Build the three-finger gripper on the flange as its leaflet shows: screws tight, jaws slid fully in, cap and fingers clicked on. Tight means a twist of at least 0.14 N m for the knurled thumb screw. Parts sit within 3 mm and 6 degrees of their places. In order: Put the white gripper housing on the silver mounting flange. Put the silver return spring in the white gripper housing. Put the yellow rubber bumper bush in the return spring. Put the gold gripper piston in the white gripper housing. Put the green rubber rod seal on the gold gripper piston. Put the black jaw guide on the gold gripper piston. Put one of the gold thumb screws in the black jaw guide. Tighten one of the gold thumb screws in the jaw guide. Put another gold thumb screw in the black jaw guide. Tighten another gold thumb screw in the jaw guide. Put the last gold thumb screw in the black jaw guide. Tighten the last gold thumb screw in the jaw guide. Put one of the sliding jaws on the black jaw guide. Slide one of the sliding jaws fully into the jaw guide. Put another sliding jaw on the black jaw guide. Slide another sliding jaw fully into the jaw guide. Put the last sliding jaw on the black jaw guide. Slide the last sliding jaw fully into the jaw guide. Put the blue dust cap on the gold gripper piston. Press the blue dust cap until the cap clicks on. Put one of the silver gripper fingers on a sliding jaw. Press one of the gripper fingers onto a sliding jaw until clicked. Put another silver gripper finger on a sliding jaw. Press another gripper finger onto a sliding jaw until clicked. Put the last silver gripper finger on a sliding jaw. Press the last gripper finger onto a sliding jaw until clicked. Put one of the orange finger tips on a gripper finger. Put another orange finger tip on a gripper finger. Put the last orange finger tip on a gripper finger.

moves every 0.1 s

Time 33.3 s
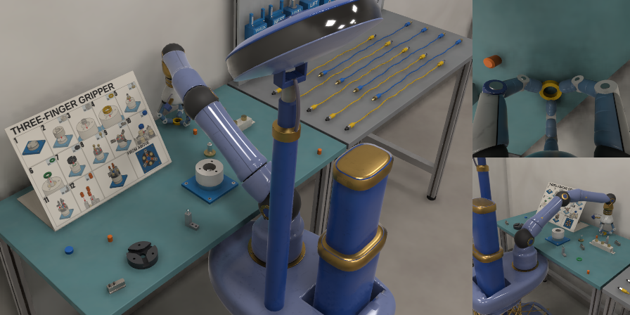C537 R455790680500600501425499566030t500476632i519511632m480511632e480724603

R504485491
R507482481
R511480467
R516480455500501500500
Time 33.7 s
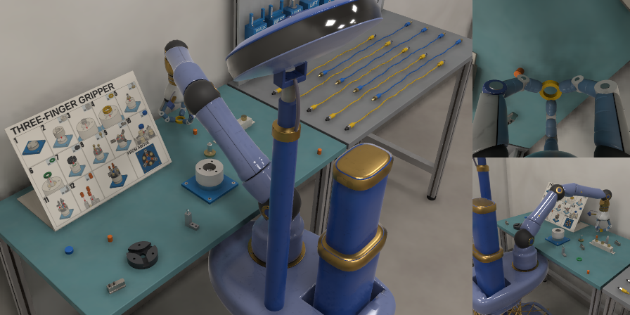C537 R459783670499600502425498566030t500476632i519511632m480511633e481714594

R519480447
R520482445e519462450
R520484445e525467452
R520485444499501499500
